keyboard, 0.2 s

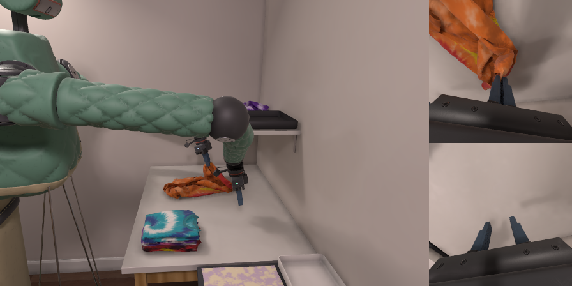R 122 600 1217, 17 98 4, -2 -3 100, 40. L -23 572 1590, 32 94 -10, 38 -3 92, 3. Base. Camera 1472, 1 27 96, 100 -2 0

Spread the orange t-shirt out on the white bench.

L> a16 r29 s11 e4 l2 x2
